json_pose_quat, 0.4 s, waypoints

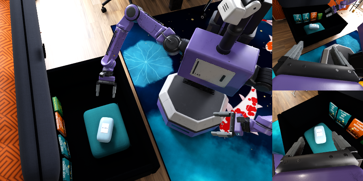R 372 -531 410, 77 28 -57, 34 -94 0, 94. L 350 113 620, 14 -81 -57, -99 -17 0, 94. Camera 846 -102 1592, -44 -20 -88, -44 90 2
{"right": {"position": [0.372, -0.531, 0.410], "rotation": [0.080, -0.874, -0.152, -0.454], "gripper": 0.094}, "left": {"position": [0.350, 0.113, 0.620], "rotation": [0.298, 0.679, -0.571, 0.353], "gripper": 0.094}}

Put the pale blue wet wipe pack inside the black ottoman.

{"done": true}
